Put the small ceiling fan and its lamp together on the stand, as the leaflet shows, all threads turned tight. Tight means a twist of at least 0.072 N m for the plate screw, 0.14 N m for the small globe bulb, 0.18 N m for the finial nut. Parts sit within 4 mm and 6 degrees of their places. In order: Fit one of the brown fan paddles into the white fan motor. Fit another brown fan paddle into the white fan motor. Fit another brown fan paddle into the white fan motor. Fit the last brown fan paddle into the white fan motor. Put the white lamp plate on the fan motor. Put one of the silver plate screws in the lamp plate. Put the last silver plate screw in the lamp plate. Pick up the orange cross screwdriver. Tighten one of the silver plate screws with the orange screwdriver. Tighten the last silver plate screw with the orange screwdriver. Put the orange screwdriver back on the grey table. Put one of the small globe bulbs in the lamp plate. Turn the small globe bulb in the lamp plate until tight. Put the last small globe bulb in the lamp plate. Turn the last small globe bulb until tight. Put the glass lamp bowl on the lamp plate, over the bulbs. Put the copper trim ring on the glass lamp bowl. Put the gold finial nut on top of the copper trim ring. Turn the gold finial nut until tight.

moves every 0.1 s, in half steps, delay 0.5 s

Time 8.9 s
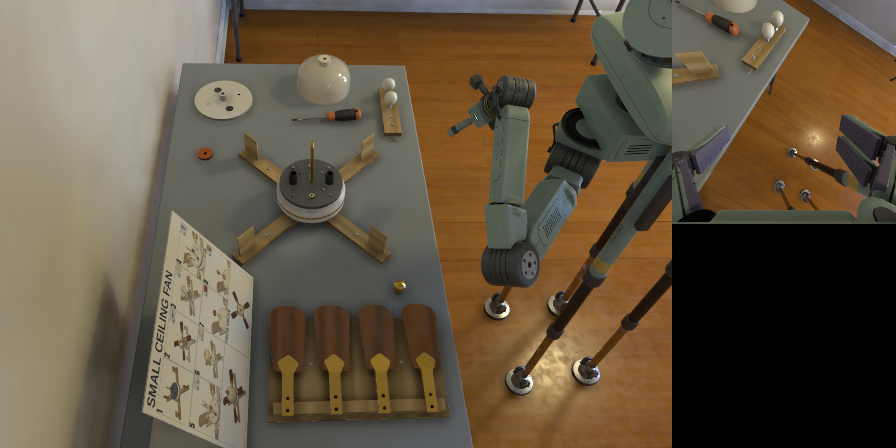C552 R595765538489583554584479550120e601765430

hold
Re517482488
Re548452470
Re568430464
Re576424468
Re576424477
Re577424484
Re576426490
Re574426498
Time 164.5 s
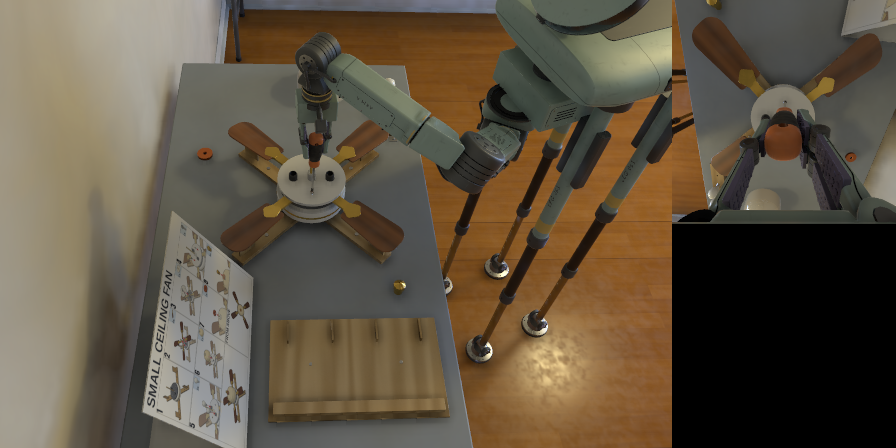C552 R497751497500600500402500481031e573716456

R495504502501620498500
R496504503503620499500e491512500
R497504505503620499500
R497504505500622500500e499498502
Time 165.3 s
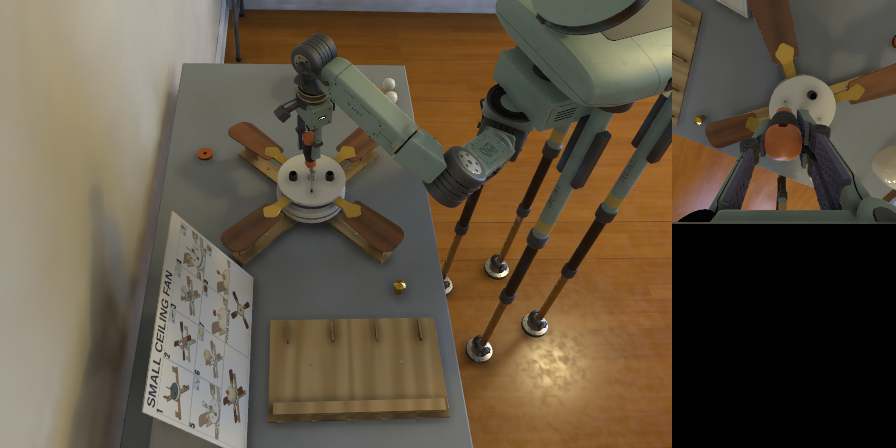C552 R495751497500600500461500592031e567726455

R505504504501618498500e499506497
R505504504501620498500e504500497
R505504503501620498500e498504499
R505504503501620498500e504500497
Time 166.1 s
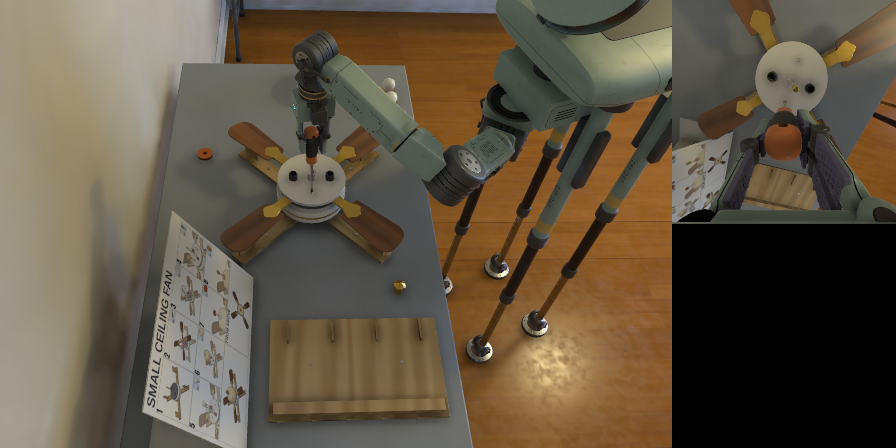C552 R496751499500600500597500522031e566725455

R504504497500600500500
R504502497500574500500e502504496
R501496498501532498500
R499488502501484498500
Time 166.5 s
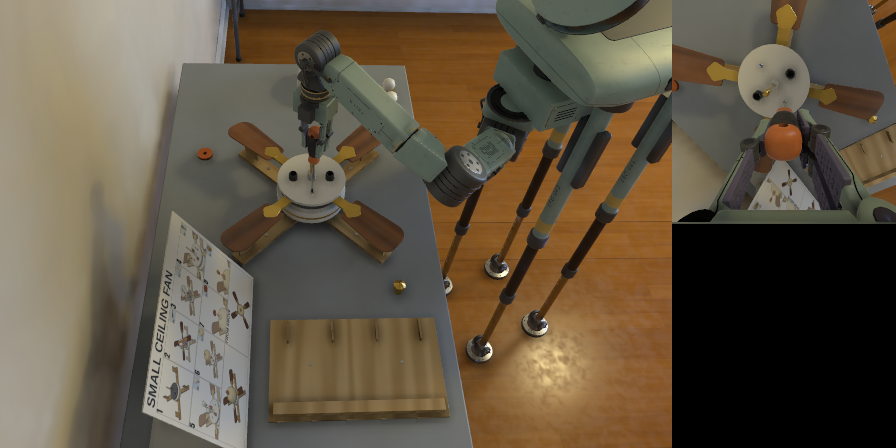C552 R497751499500600500581500441031e567726455

R498488504500436500500e513466511
R496494505497400501500e520456514
R495498502500382500500
R493498501500378500500e511474510
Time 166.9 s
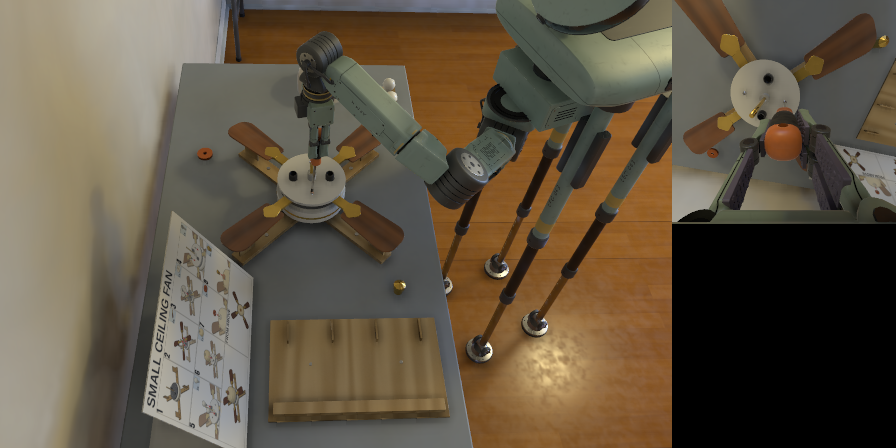C552 R498751499500600500522500402031e567726454

R494498499500376500500e505482507
R495500502500378500500e499498502
R495500497499378502500e501498503
R494500495500380500500e499502502
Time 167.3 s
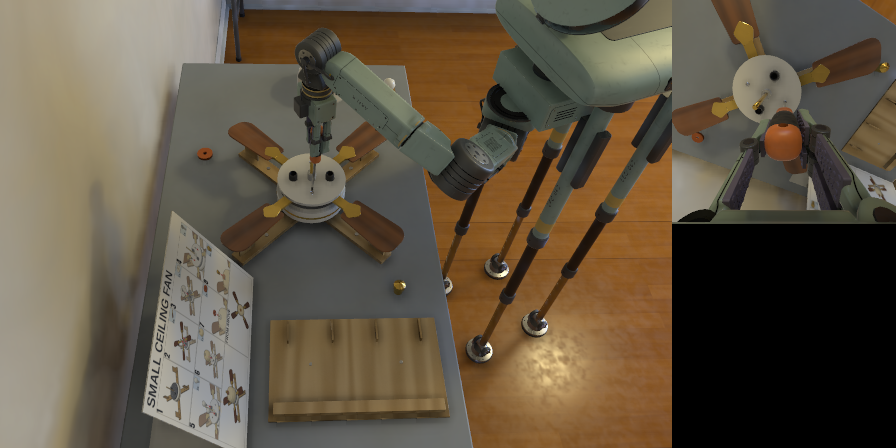C552 R497750499500600500557500418031e570720456

R495500496500380500500e498502499
R497500496500378500500e500500500
R498500495500378500500e499506497
R499500493500378500500e504498500
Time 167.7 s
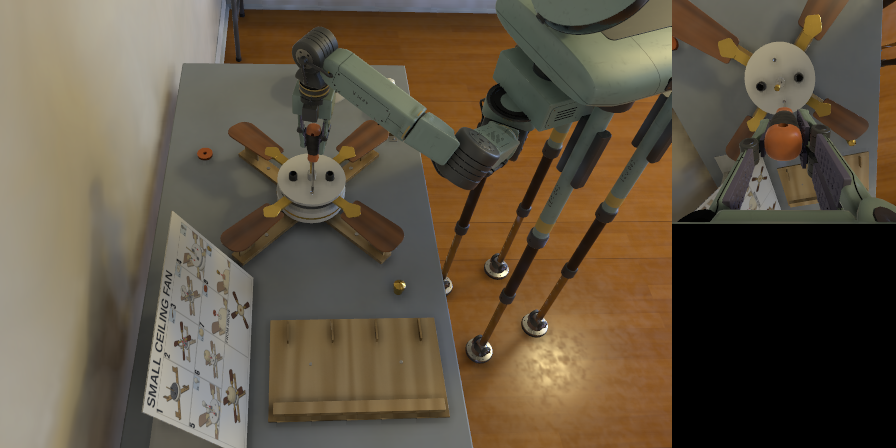C552 R496750500500600500600500505031e571716458

R501500494500378500500e504498497
R503498493500378500500e503504495
R504498495500380500500e506500496
R504500495500378500500e504502497
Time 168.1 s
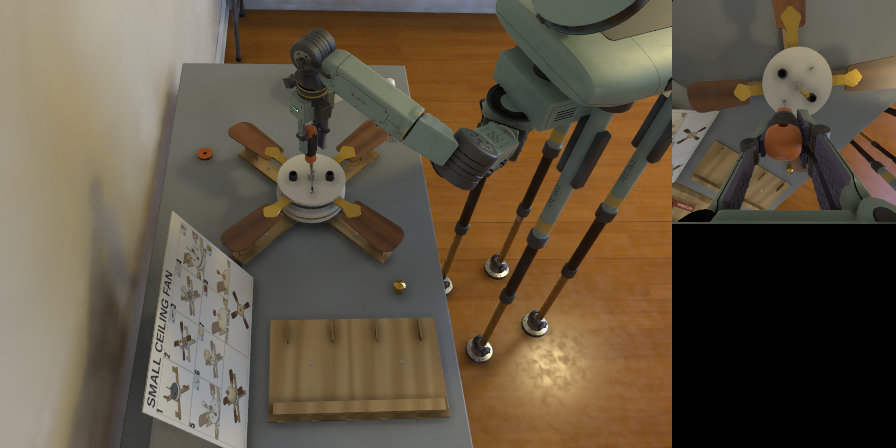C552 R495750499500600500568500573031e571716458

R505500498498378499500e505498498
R505500498500378500500e504500497
R507500499500376500500e505498498
R507500499500378500500e508498497
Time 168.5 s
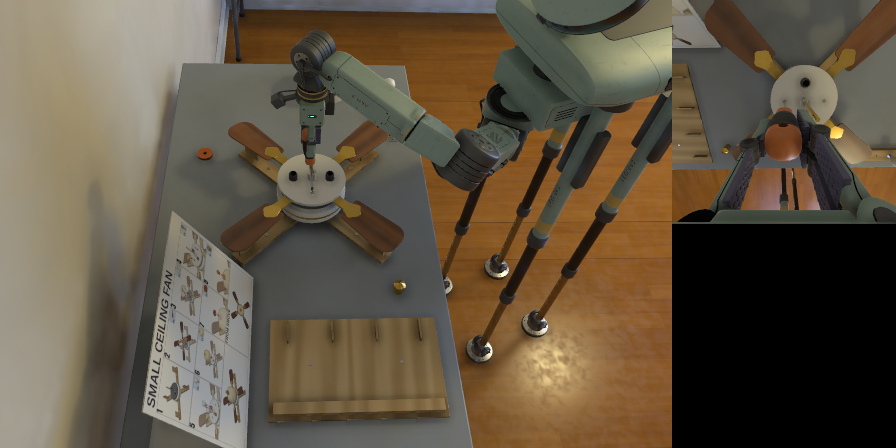C552 R495750497500600501475499597031e572717457

R506506501500400500500e507494499
R504512502500420500500e501510494
R502510501500454500500e495516493
R500504500501484498500
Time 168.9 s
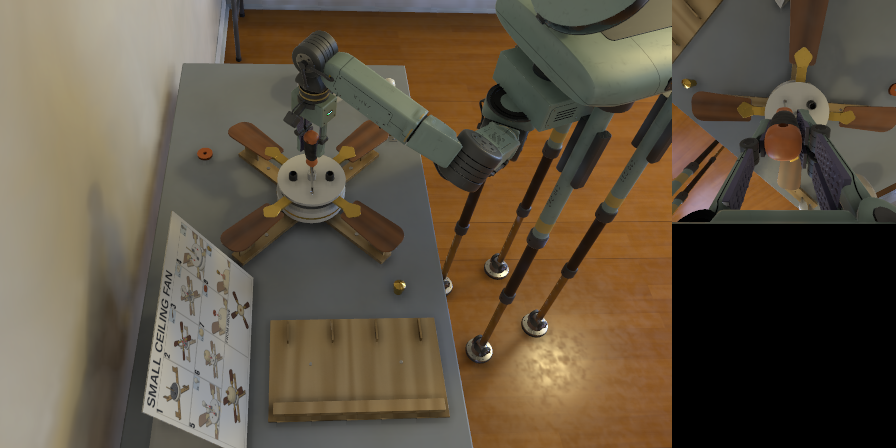C552 R496750497500600500409500541031e573717457

hold
hold
R500502500500530500500
R498504499500562500500
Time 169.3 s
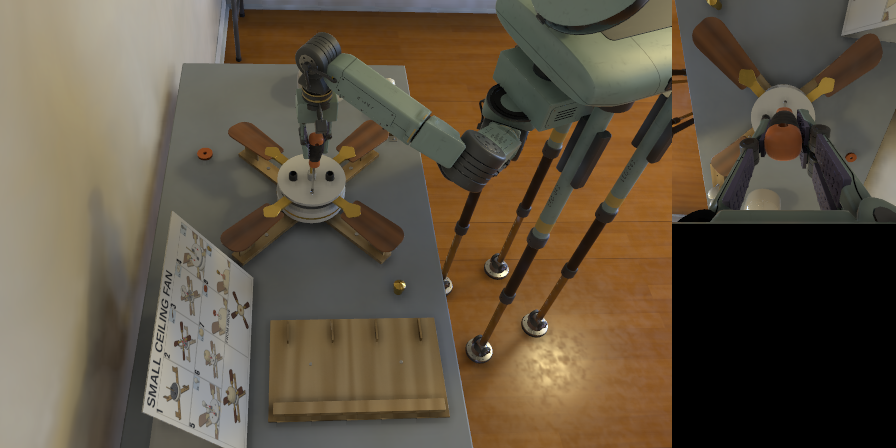C552 R497751497500600500402500480031e573717456

R495504497501590498500
R495504497501606498500
R494504499501616498500
R495504502500620500500e485518499
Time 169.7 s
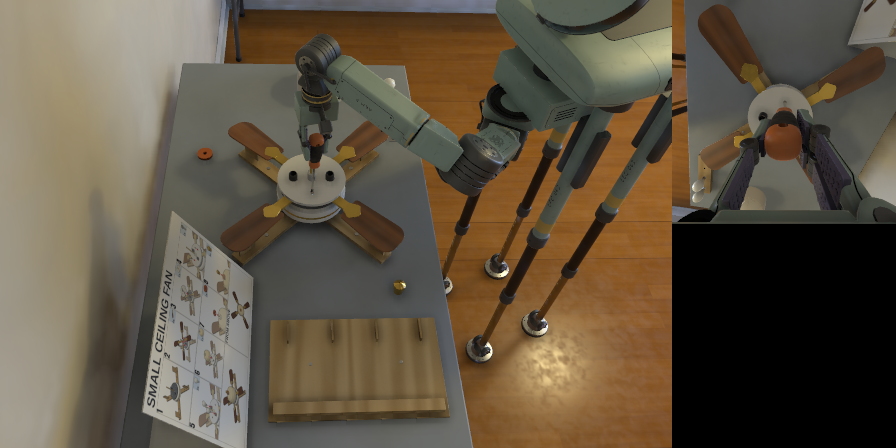C552 R497751497500600500404500473031e573718456

R495504502501618498500e491510500
R494504504501618498500e496500503
R496504505501622498500
R497504505501620498500e496502503
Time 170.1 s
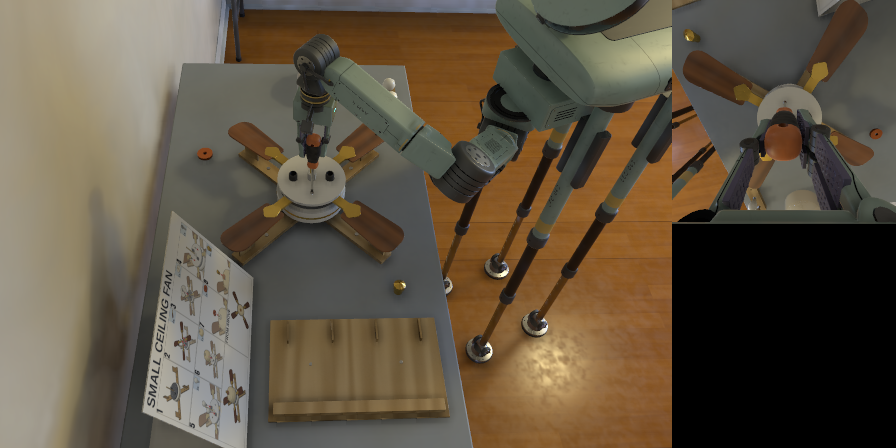C552 R496751496500600500409500541031e568725454

R499504506501620498500
R499504506501620498500e502496501
R501504507501622498500
R504504506501620498500e504496500
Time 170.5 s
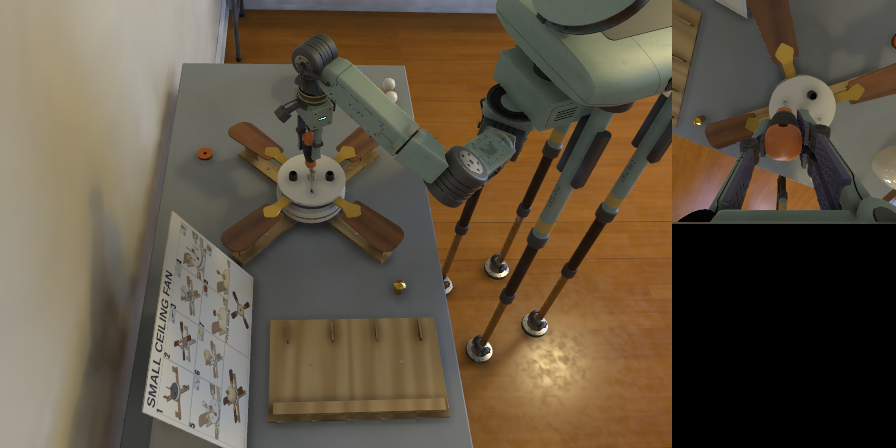C552 R495751497500600500461500592031e567725455

R504504506501620498500e500502500
R505504504501620498500e505498498
R505504503501618498500e499506497
R506504501501618498500e506500496
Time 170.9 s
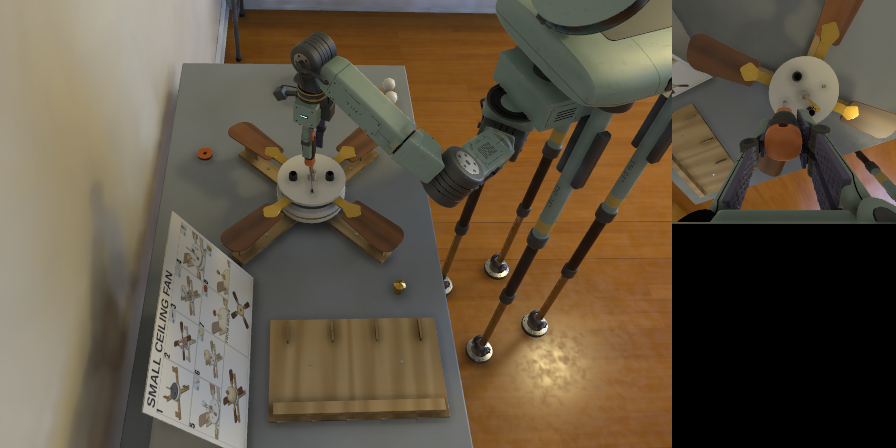C552 R495751498500600500546500589031e566726455

R506504501501620498500e502506496
R507504499501618498500e506500496
R507504499501620498500e504504495
R506504496501616498500e509498495
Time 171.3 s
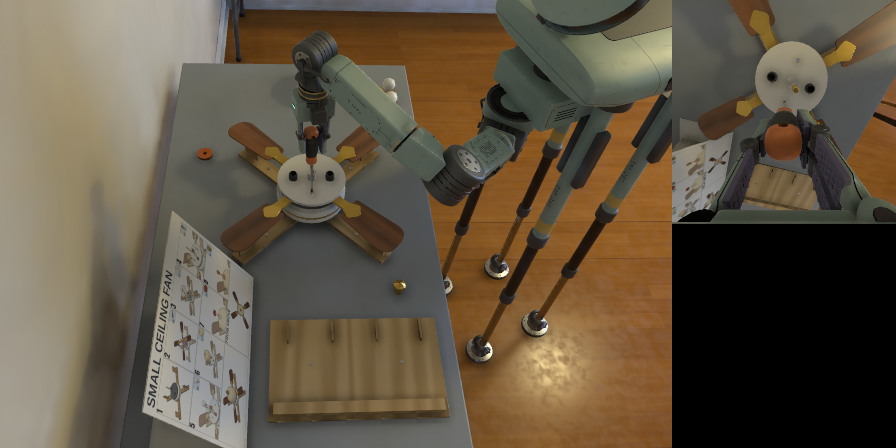C552 R495751499500600500597500522031e566725455

R504504497500600500500
R504502497500574500500
R500496500501530498500
R499488502501486498500
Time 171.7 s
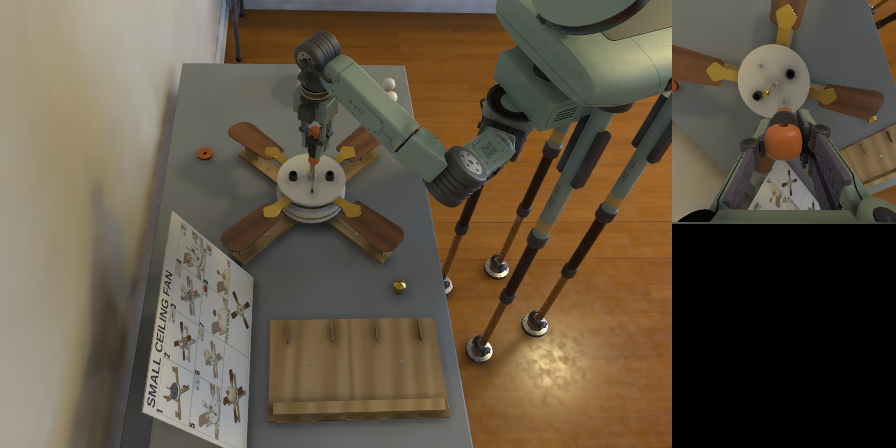C552 R497751500500600500580500441031e567726455

R498488504500434500500e511466510
R496494505500398500500
R495498502500380500500e513470511
R493500501500378500500
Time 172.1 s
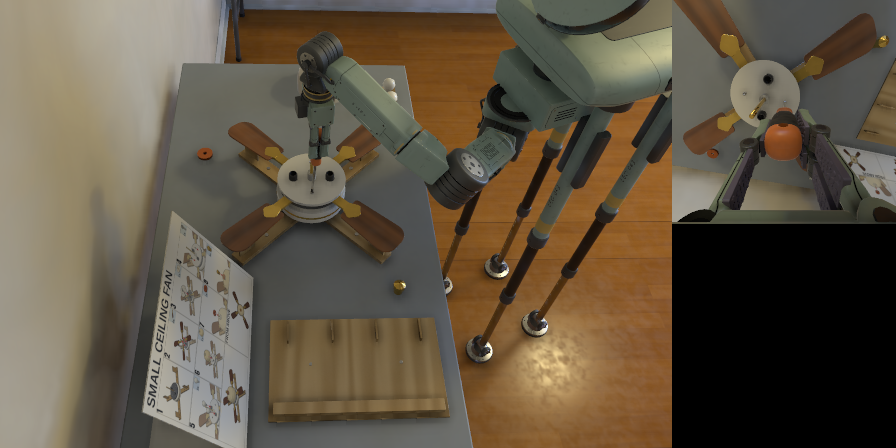C552 R498751499500600500522500402031e567727454

R493500501500376500500
R494498499500380500500e507480508
R495498497499378502500e505490503
R494500495499378502500e498500499
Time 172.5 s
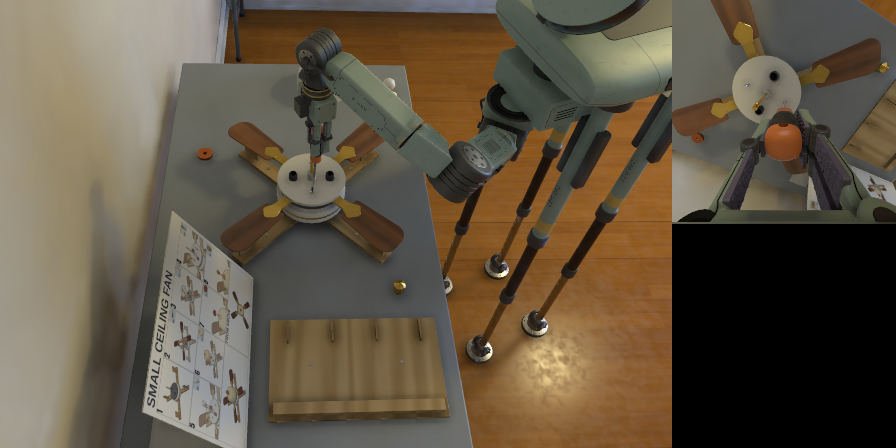C552 R497750499500600500557500418031e569722455

R495500496500376500500e495508497
R495500496500380500500e497502501
R497500492500378500500e500502500
R499498493500376500500e506492501
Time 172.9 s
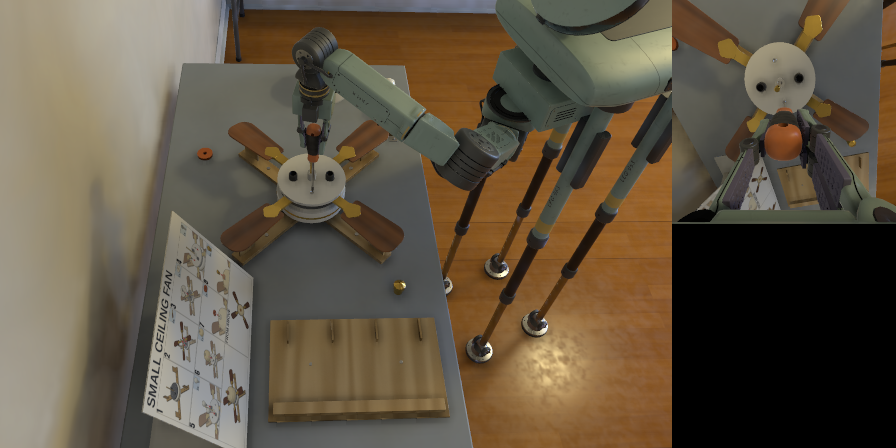C552 R496750500501600500600499493031e571716458

R502500492500376500500e505498498
R503500495500380500500e503506495
R504500495500380500500e504502497
R504500495500376500500e504502495
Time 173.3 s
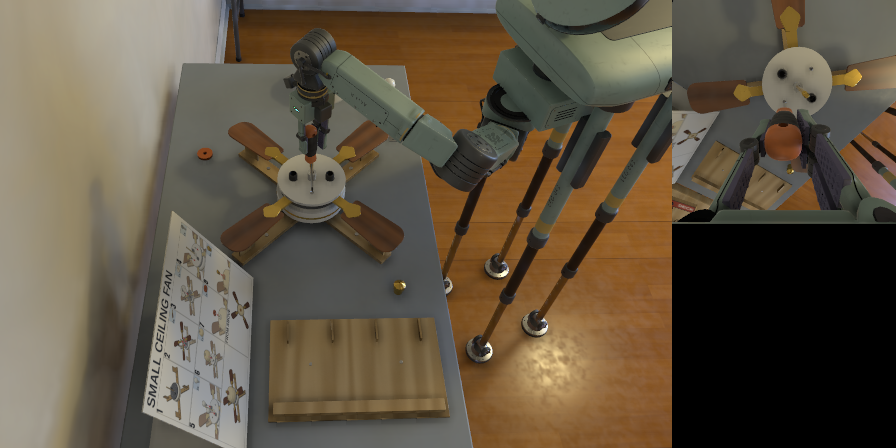C552 R495750499500600500569500573031e570717458

R506498496500376500500e508498497
R508500497500378500500e506500496
R507500499500380500500e511492501
R506500501500384500500e505498498
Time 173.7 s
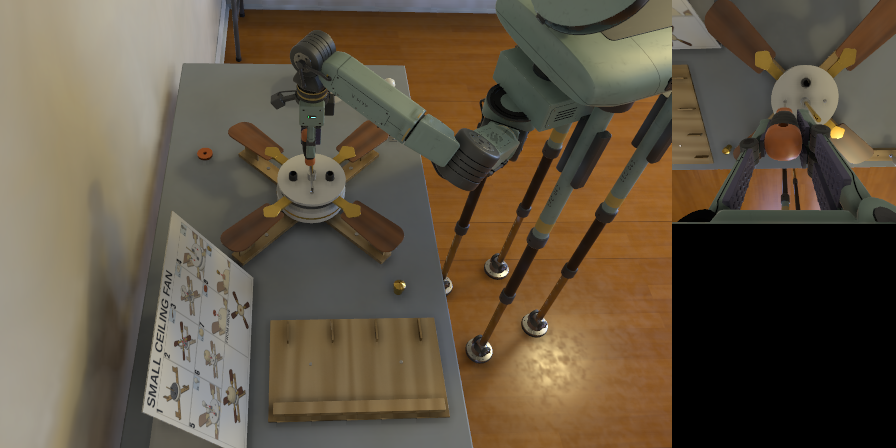C552 R495750497500600500487500599031e571717457

R505506503500396500500e501508494
R504512502500426500500
R500512500501484498500
R498504499501542498500
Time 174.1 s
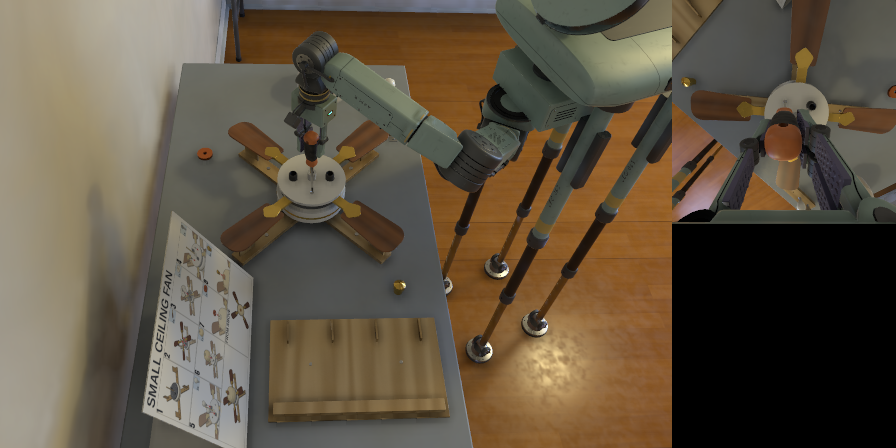C552 R496750496500600500409500542031e573716457

R496504500500584500500
R494504499501610498500
R494504499501620498500e478532494
R493504501503622499500
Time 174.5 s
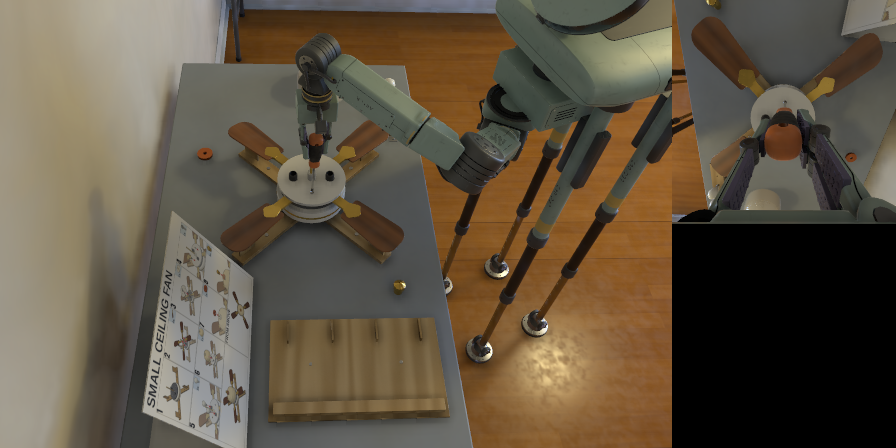C552 R497751496500600500402500481031e574717456

R495504502501620498500
R496504505501622498500e487518500
R497504505501620498500e499498502
R497504505501622498500
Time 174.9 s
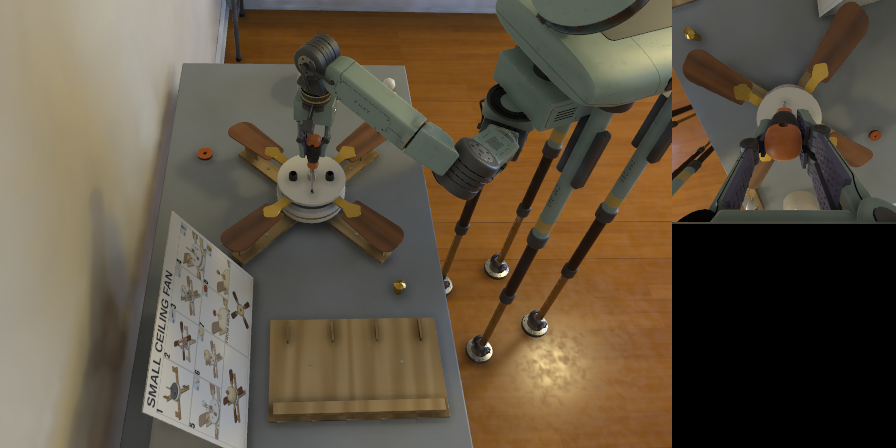C552 R496751496500600499405500530031e570721455

R499504506501620498500e497502501
R499504506501622498500
R502504505501622498500e502496501
R502504505501620498500
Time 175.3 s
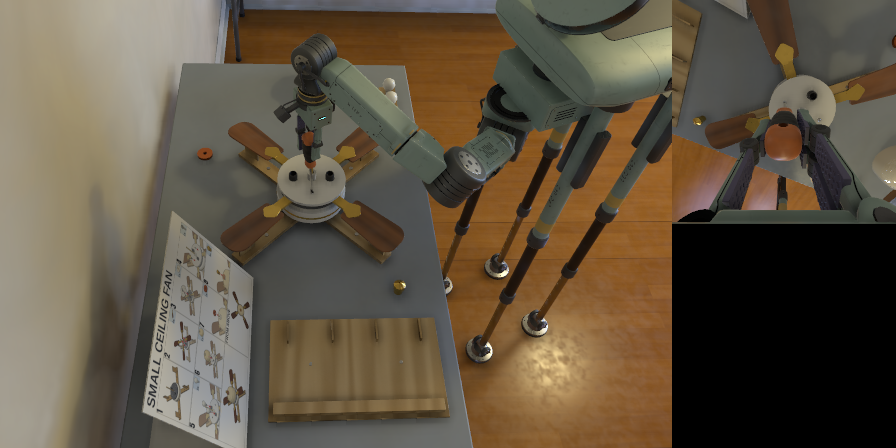C552 R495751497500600500461500592031e566726455

R504504506501620498500e504496500
R505504504500620500500
R507504503500618500500e505498498
R505504503501620498500e501502498
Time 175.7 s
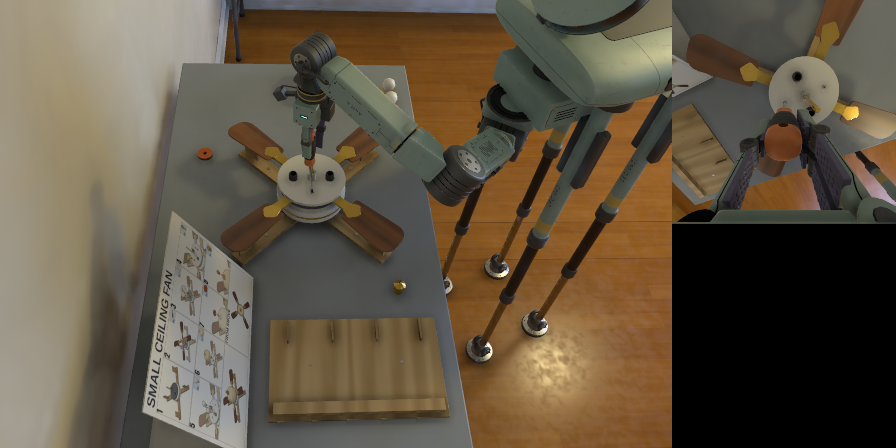C552 R495751498499600500546500589031e566726455

R506504501501618498500e505496498
R507504499500620500500e506500496
R506504496500622500500e509498495
R504504497500616500500e500506496
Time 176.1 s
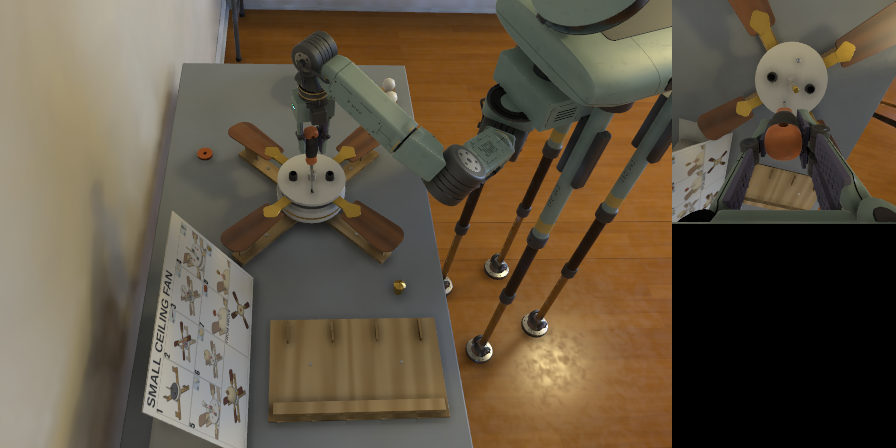C552 R496752499499600500597500523031e566726455

R504504497498598499500e504500497
R502504496500578500500e505500498
R501504498500546500500
hold
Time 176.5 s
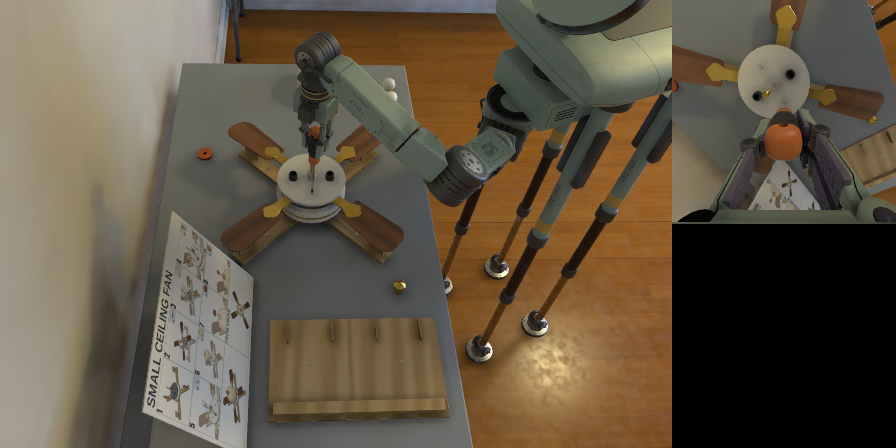C552 R497752500500600500580500441031e567726454

hold
hold
R500496500501486498500
R499488502501466498500
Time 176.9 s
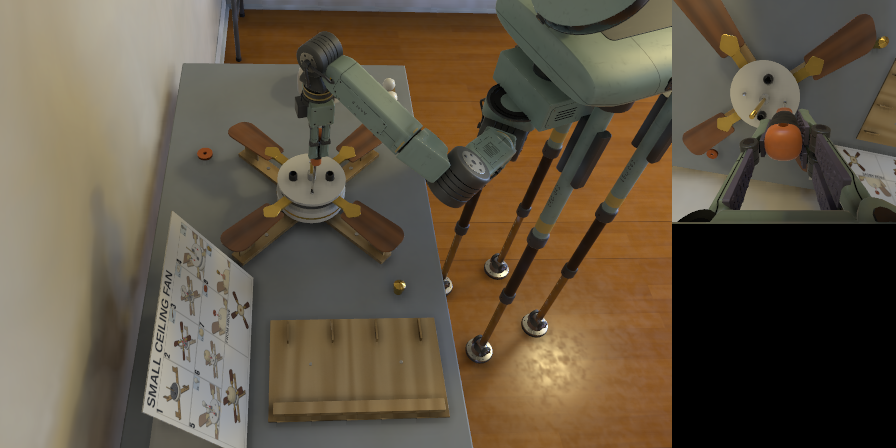C552 R498752499500600500521500402031e568725454

R498488504500432500500
R496494505499400502500
R494498504500380500500
R492498503502378501500e513470511
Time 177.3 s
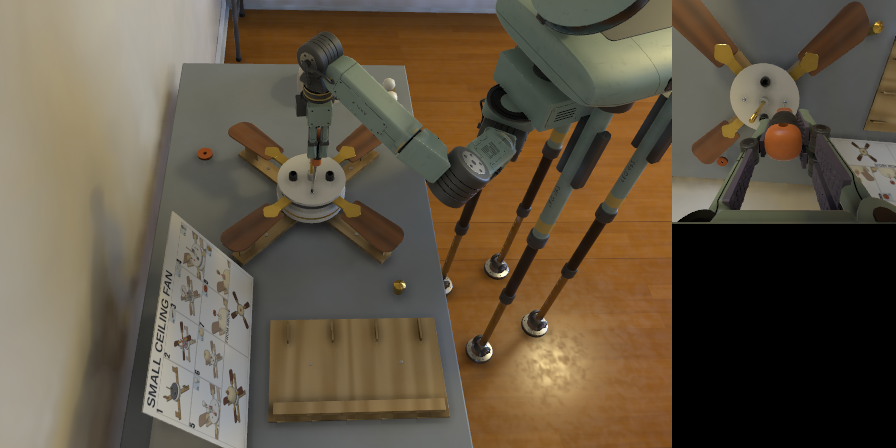C552 R498752499500600500514500401031e568726454

R493498501500380500500e503484508
R494500499500378500500e495500502
R492500498500378500500e495504502
R493500497500378500500e497500501
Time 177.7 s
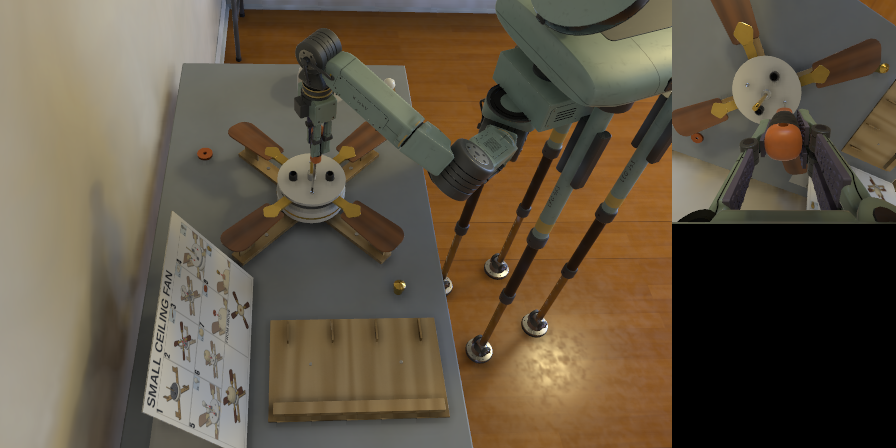C552 R498750500500600500557500418031e570721456

R495500496500378500500e497502501
R496500494499376502500e502496501
R497500492500380500500e503498499
R498498490500378500500e506492501
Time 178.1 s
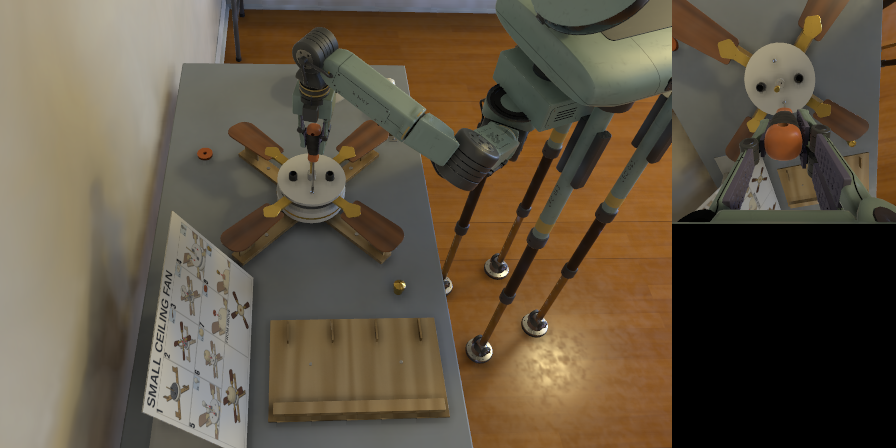C552 R496750500500600500600500493031e571717458

R500500491500376500500e503500499
R503500493500378500500e505500498
R504500495500378500500e506500496
R504498495500378500500e501506494
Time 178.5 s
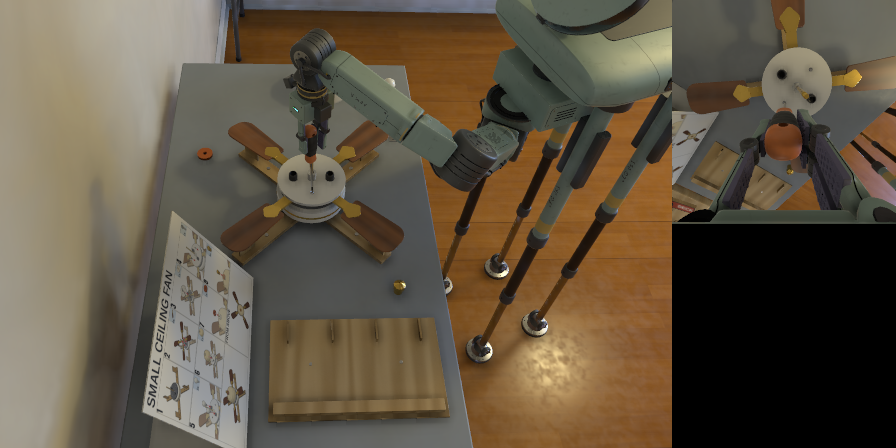C552 R495750499500600500560500580031e570717458

R506498496500380500500e504502495
R508500497500380500500e506502496
R508500497500378500500e511492501
R507502499501380498500e507496499
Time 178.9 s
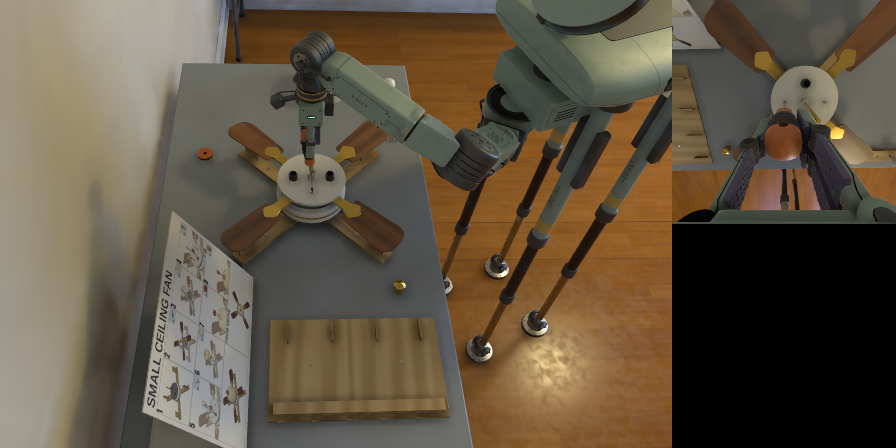C552 R495750497500600500486500599031e571716458

R506506501501398498500e506498496
R505512503500422500500e500512491
R504510502500456500500e495516491
hold
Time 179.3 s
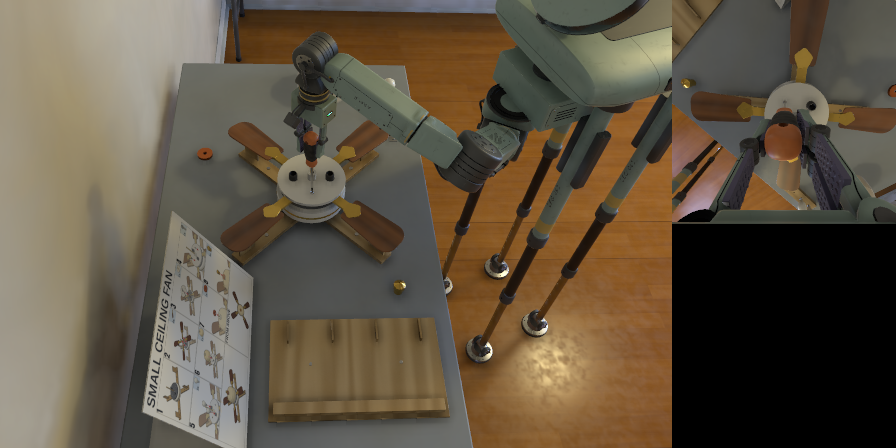C552 R496750496500600500414500551031e572717457

hold
hold
R498502499501528498500
R496504498501558498500
